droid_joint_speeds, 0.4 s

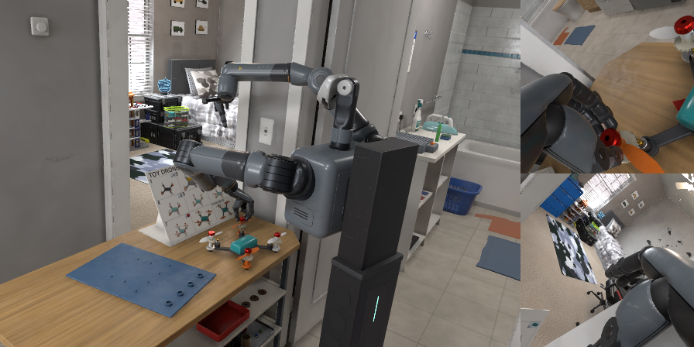R joints 142 21 -134 58 -75 70 -110, 685 -26 470, 24 -36 -90, 86 -36 37, 96, tips 17 -13 122, 29 106 123, 6 107 125, -18 107 121. L joints 83 44 -106 83 -39 39 97, 500 -21 86, 4 1 -100, 25 97 2, 18, tips 16 -29 123, 25 -63 124, 6 -63 124, -14 -43 57. Torso joints 635. Base. Camera -718 1024 828, 70 -64 -32, -65 -75 8

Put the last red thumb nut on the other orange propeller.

[0.00, 0.01, 0.00, 0.01, 0.00, 0.00, 0.00, 0.00, 0.000, 0.000, 0.000, 0.000, 0.000, 0.000, 0.000, 0.000, 0.000, 0.000, 0.000, 0.000, -0.01, -0.53, 0.11, -0.80, 0.01, 1.21, -1.24, 0.97, 0.000, 0.000, 0.000, 0.000, 0.000, 0.000, 0.000, 0.000, 0.000, 0.000, 0.000, 0.000, 0.000, 0.000, 0.000, 0.000]
